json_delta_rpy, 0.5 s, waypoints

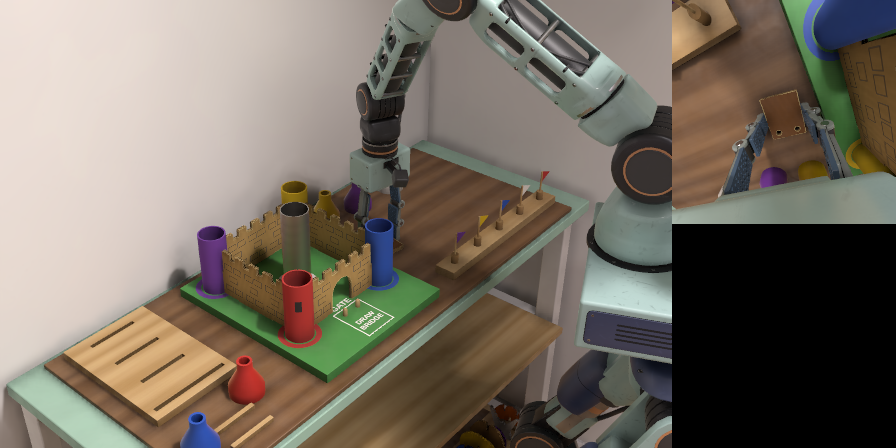R 476 -206 31, 0 0 -100, 56 83 0, 57. Base. Camera 96 1203 986, 26 -80 -54, -95 -30 -2

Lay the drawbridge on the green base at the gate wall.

{"arm": {"position": {"x": -4.6, "y": 29.6, "z": 122.0}, "rotation": {"roll": 0.0, "pitch": 0.0, "yaw": 1.2}, "grip": 0.39}}
